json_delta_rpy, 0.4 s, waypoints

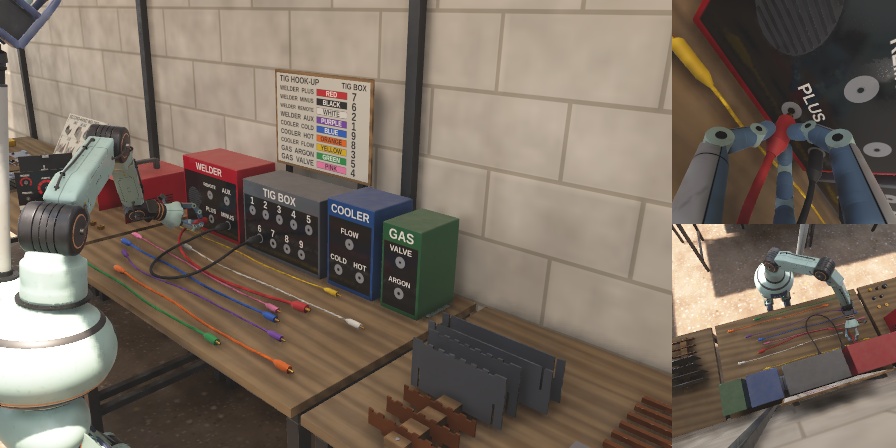R 618 411 68, 92 -3 -40, 17 -86 48, 18, tips 0 -20 145, 11 6 143, -15 10 145. Base. Camera -529 -1393 782, 68 66 -33, 70 -71 1

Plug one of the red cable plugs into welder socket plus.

{"arm": {"position": {"x": 10.8, "y": 2.3, "z": -2.1}, "rotation": {"roll": 0.0, "pitch": 0.0, "yaw": -2.9}, "grip": 0.02, "thumb": {"thumb_x": -1.0, "thumb_y": 28.1, "thumb_z": -18.0}, "index": {"index_x": -12.0, "index_y": -11.0, "index_z": -7.9}, "middle": {"middle_x": 26.0, "middle_y": -30.0, "middle_z": -28.0}}, "base": {"forward": 0.1, "left": 0.0, "turn_left": 0.0}}
